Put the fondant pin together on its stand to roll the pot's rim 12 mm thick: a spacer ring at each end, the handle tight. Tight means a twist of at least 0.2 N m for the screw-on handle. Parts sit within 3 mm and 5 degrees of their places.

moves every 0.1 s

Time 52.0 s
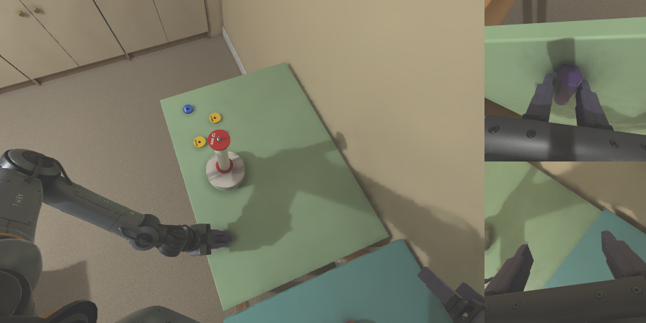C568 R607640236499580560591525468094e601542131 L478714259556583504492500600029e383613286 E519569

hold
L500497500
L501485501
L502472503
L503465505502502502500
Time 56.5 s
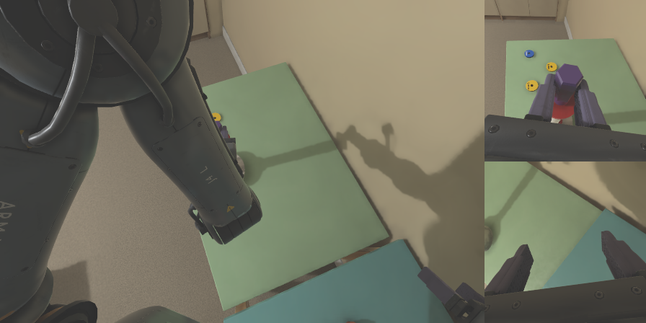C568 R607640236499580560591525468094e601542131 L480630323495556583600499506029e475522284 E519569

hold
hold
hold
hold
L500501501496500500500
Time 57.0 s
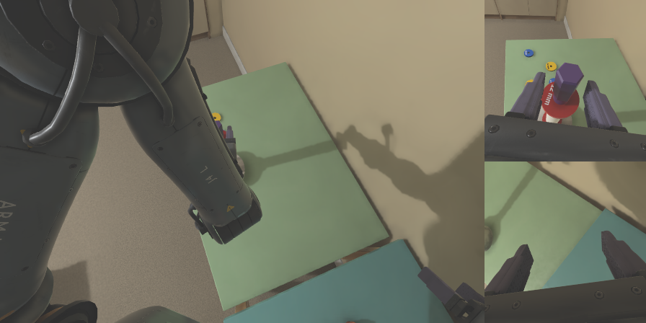C568 R607640236499580560591525468094e601542131 L480630323495556583600499506054e475522284 E519569

L499502501489499500500
L499502501483499499500
L500502501479500499500e427486525
L501502500476501498500e417500530
L500502500475501498500e421513528
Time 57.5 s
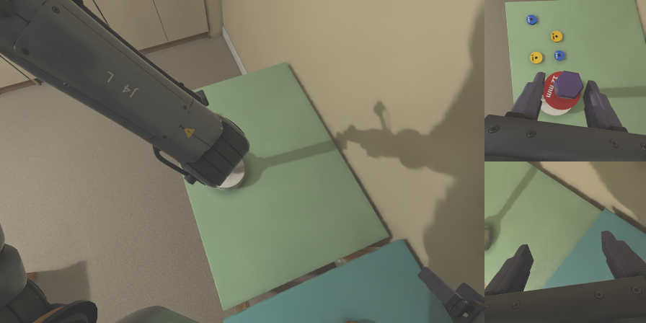C568 R607640236499580560591525468094e601542131 L480632324496582557600499507054e444516295 E519569

L500502500476499498500e433523523
L500501499477495497500e448529519
L499501499479487495500e464526514
L499501499481477494500
L500501498482470494500
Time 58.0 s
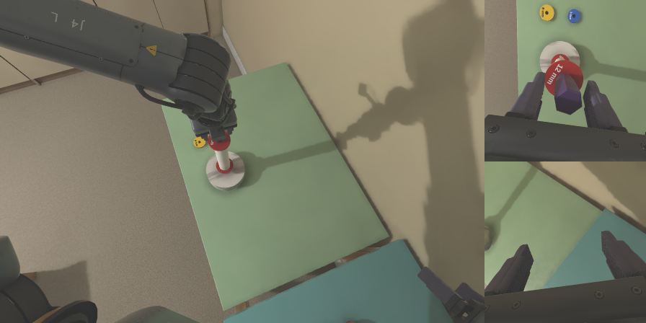C568 R607640236499580560591525468094e601542131 L480632323496598522596497528054e419528304 E519569

L501500498482468494500
L500500499486464494500
L500500500493458496500e491510503
L501500499497453498500
L501500499499451499500
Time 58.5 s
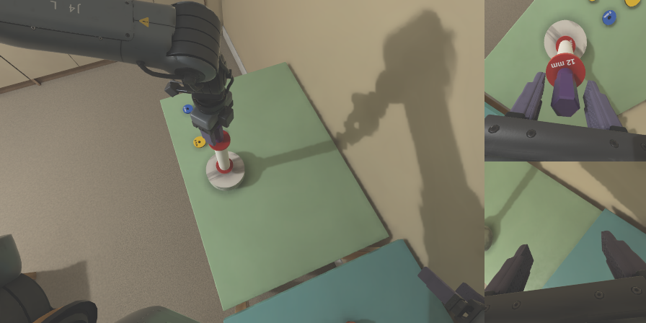C569 R607640236499580560591525468094e601542131 L480632323500600500542500591054e413535307 E519569

L500500500500450500500e499503501
L500500501500449501500
L500499501500449500500e499503501
L500500500500449500500
L499500500500450500500
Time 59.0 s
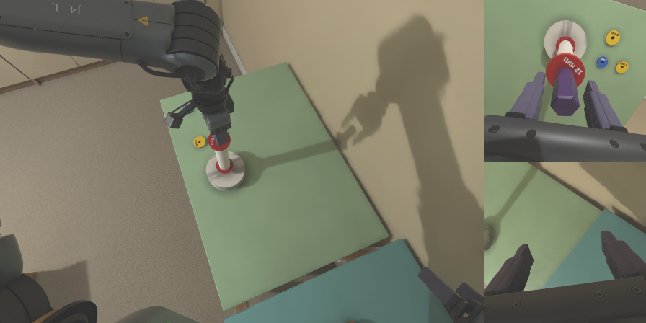C568 R607640236499580560591525468094e601542131 L480632323500600500449500586054e412538308 E519569

L500501500500453500500
L500500500500460500500e500503501
L500500500500470500500
L500500500500481500460
L500500500500491500460
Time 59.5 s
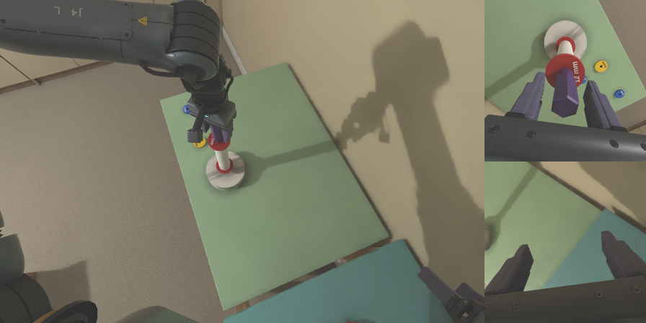C568 R607640236499580560591525468094e601542131 L480632323500600500410500544054e412541309 E519569

L500500500500498500460
L500500500500500500460
L500500500500500500466
hold
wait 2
L500500500500523500500
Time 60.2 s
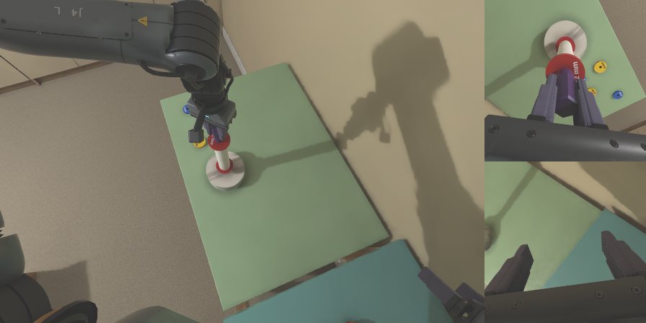C568 R607640236499580560591525468094e601542131 L480632323500600500410500543025e411541309 E519569

L500500500500546500500
L500500500500553500500e503491497
L500500500500554500500
L500500500500554500500
L500500500500554500500e503490497
